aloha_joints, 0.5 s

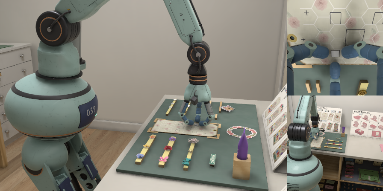R joints -4 43 107 -1 24 -145, 468 37 20, 0 0 -100, -87 49 0, 23, tips 0 -19 133, 17 10 133, -17 9 132. Torso joints 303. Base. Camera 588 -985 446, -28 91 -30, 96 28 -2
[-0.075, 0.749, 1.866, -0.019, 0.422, -2.533, 0.16, 0.000, -0.019, 0.133, 0.017, 0.010, 0.133, -0.017, 0.009, 0.132, 0.303, 0.000, 0.000, 0.000]

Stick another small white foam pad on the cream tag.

[-0.117, 0.692, 1.929, -0.032, 0.415, -2.351, 0.16, 0.000, -0.019, 0.133, 0.017, 0.009, 0.133, -0.017, 0.010, 0.132, 0.303, 0.000, 0.000, 0.000]
